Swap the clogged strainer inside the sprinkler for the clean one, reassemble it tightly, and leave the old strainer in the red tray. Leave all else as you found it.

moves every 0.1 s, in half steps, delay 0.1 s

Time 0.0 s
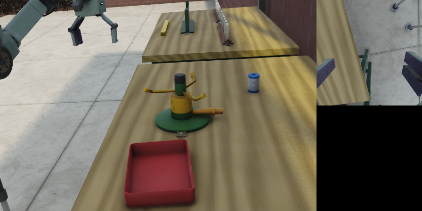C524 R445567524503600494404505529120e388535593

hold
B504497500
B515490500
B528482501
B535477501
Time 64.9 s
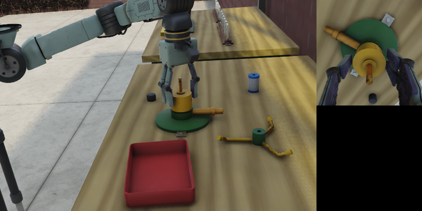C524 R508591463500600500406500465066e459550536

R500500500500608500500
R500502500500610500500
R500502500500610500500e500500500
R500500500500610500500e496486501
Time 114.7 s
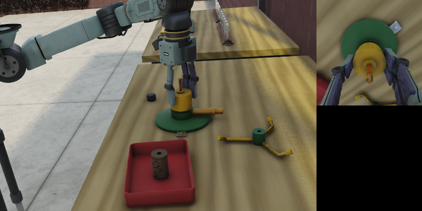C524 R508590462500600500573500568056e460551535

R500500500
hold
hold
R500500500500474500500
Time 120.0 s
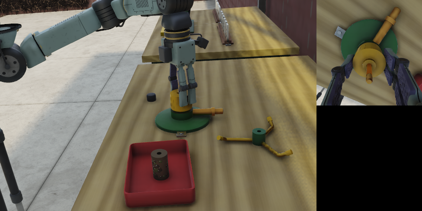C524 R508590463500600500536500407055e458545536

R500500500500610500500
R500500500500608500500
R500500500500608500500
R500500500500610500500
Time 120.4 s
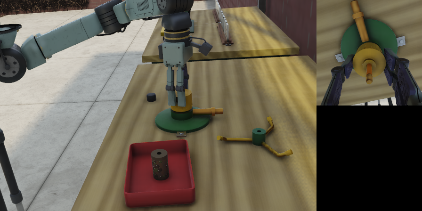C524 R508590462500600500455500410055e459549536

R500500500500612500500
R500500500500608500500e498490500
R500500500500608500500
R500500500500606500500
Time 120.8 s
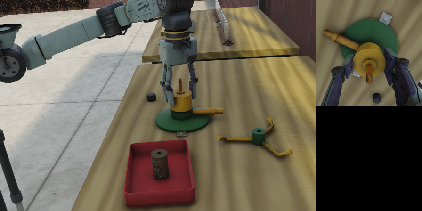C524 R508591462500600500404500473055e459550536

R500500500500610500500
R500500500500610500500e500496498
R500500500500610500500e496488501
R500500500500608500500
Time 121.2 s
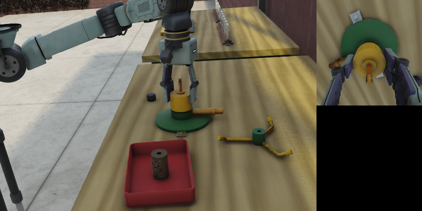C524 R508591462500600500415500552055e459550536

R500500500500608500500
R500500500500610500500
R500500500500610500500e496488501
R500500500500606500500
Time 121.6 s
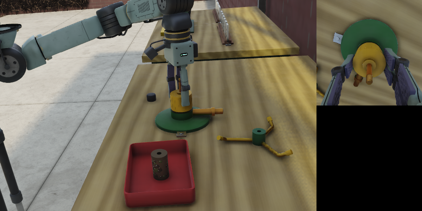C524 R508591463500600500482500598055e460551536

R500500500500610500500
R500500500500608500500
R500500500500584500500
R500500500500542500500
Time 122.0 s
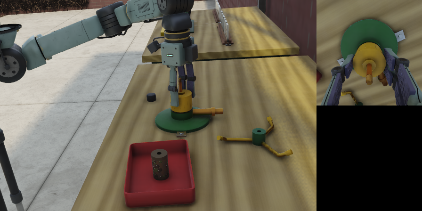C524 R508591463500600500559500581055e459551536

hold
hold
R500500500500500500511
hold
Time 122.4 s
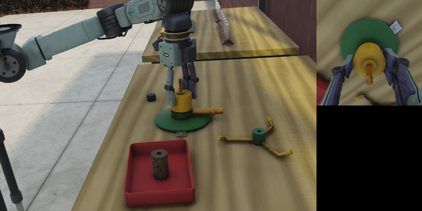C524 R508591463500600500573500569055e460552536

hold
hold
R500500500500492500500
R500500500500454500500
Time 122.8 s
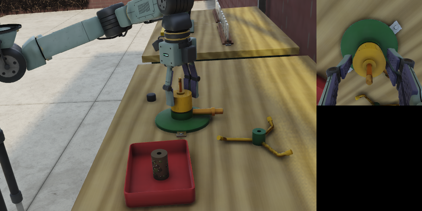C524 R508591463500600500573500568067e460552536

R500500500500412500500
R500500500500392500500
R500500500500390500500
R500500500500390500500
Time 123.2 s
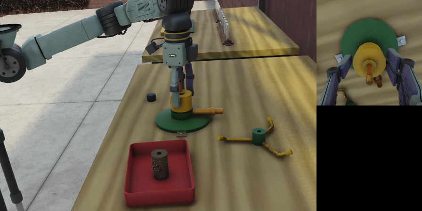C524 R508591463500600500516500599066e459549536

R500500500500390500500
R500500500500392500500
R500500500500390500500
R500500500500390500500
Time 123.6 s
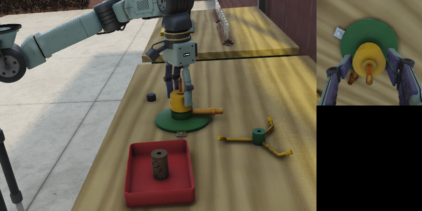C524 R508591462500600500447500585066e458547536

R500500500500392500500
R500500500500390500500
R500500500500388500500
R500498500500392500500
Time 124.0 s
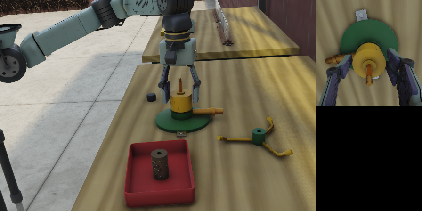C524 R508591462500600500402500518066e457543536

R500500502500390500500
R500500500500390500500e498494500
R500500500500390500500
R500500500500390500500e498494498
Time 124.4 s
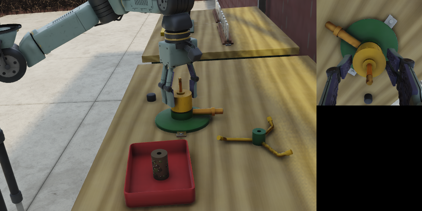C524 R508591463500600500420500440066e456540536

R500500500500388500500e502506502
R500500500500392500500
R500500500500392500500e498494498
R500500500502392500500e502506500
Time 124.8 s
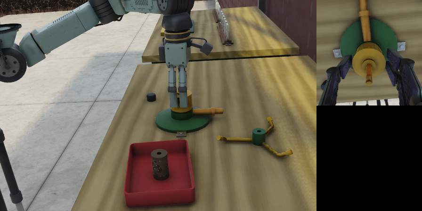C524 R508591462500600500491500400066e455539536

R500500500500392500500
R500500500500390500500e500500500
R500498500500390500500e502506500
R500500500500392500500
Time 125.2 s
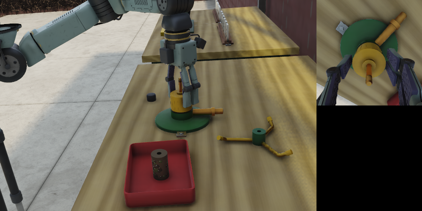C524 R508591463500600500567500426066e455539536

R500500500500390500500
R500500500500390500500
R500500500500398500500
R500500500500436500500
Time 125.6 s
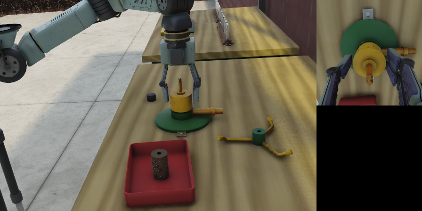C524 R508591462500600500600500499066e454536535

hold
hold
R500500500500500500478
hold
